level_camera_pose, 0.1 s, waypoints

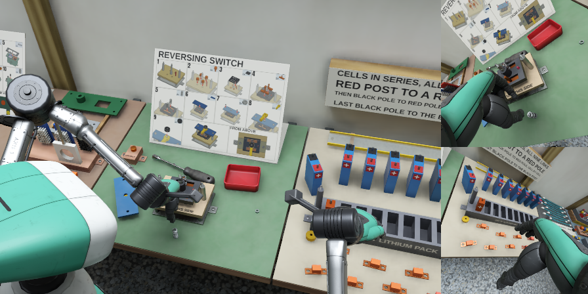R 218 857 585, 0 100 0, 68 0 73, 96, tips 15 -12 123, 21 106 124, 4 106 125, -13 107 122, -28 104 102. L -173 994 800, -1 100 -2, -12 -2 -99, 13, tips 15 -27 125, 15 -67 125, 7 -43 74, -9 -40 66, -21 -39 59. Base. Camera 1926, -4 69 72, 100 5 0
R555714396500600500568500573096t500500500i500500500m500500500r500500500l500500500 L457749450499600498488498401013t500500500i500500500m500500500r500500500l500500500 B500500500

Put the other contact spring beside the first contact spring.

L458746454500600498457498410013i500500501m500500499
